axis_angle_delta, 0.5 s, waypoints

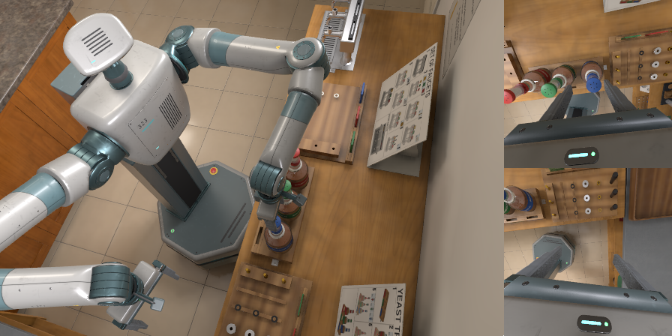R 427 -432 382, 0 0 -100, 0 -100 0, 128. L 555 -56 281, 0 0 -100, 26 -97 0, 78. Base. Camera 819 -334 1345, -34 31 -89, 84 52 -14

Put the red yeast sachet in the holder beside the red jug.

right position: 0.0 0.1 0.0; rotation: -0.81 -0.59 0.06 0.1
left position: 1.1 20.1 -2.1; rotation: 0.12 0.96 0.26 0.1
base: 0.0 0.0 0.0
